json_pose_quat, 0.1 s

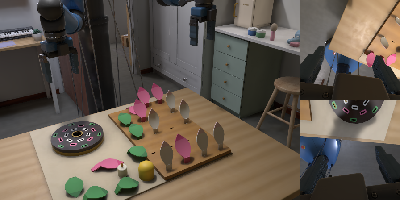R 315 -440 211, 0 0 -100, 0 -100 0, 94. L 571 22 277, 0 0 -100, 0 -100 0, 94. Base. Camera 1207 -892 581, -64 62 -45, 71 70 -3
{"right": {"position": [0.315, -0.440, 0.211], "rotation": [0.000, -1.000, 0.000, 0.000], "gripper": 0.094}, "left": {"position": [0.571, 0.022, 0.277], "rotation": [0.001, -1.000, 0.000, -0.001], "gripper": 0.094}, "base": [0.000, 0.000, 0.000]}

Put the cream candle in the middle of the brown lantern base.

{"right": {"position": [0.316, -0.440, 0.210]}, "base": [-0.006, -0.025, 0.116]}
